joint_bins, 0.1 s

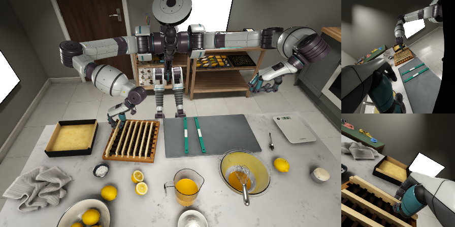R joints 138 54 -120 118 76 -112 162, 620 -370 72, 6 -11 -99, -18 -98 10, 5, tips 22 45 153, 30 71 154, 6 70 154. L joints 143 52 -97 69 -45 93 115, 759 354 368, -1 -1 -100, 0 100 -1, 24, tips 24 -27 133, 25 -90 135, 8 -54 93. Torso joints 423. Base. Camera 1414 -140 913, -71 8 -70, 10 99 0

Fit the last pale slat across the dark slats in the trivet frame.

128 128 128 128 128 128 128 0 128 128 128 128 126 127 128 128 128 128 128 128 128 128 128 128 53 128 128 128 128 128 128 128 128 128 128 128 128 128
